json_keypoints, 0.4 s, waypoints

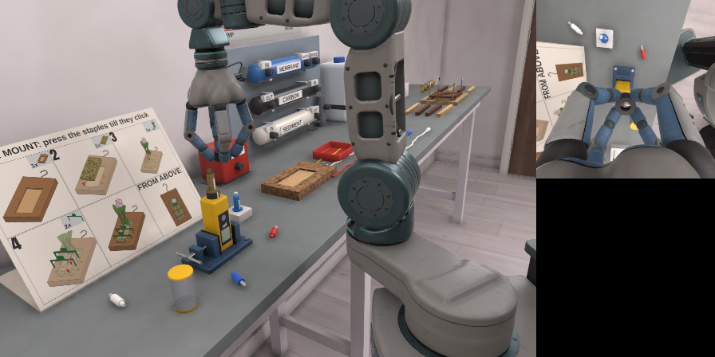R 391 -310 1074, 0 0 -100, -21 98 0, 28, tips 0 -24 156, 23 0 157, 0 23 156, -23 0 157. Base. Camera 319 444 1307, -2 -93 -37, -100 5 -7
{"arm": {"points": [390.7, -309.7, 1193.6, 395.9, -333.1, 1073.6, 385.9, -286.2, 1073.6], "thumb": [0.0, -23.6, 156.3], "index": [23.2, 0.0, 156.6], "middle": [0.0, 23.4, 156.3], "ring": [-23.3, 0.0, 156.8]}, "base": [0.0, 0.0, 0.000]}

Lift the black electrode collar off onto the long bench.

{"arm": {"points": [329.7, -359.8, 1153.1, 328.8, -376.1, 1033.0, 331.6, -342.9, 1033.1], "thumb": [0.0, -17.9, 154.5], "index": [10.4, -1.0, 150.7], "middle": [1.0, 12.5, 152.3], "ring": [-9.4, -1.0, 150.8]}}
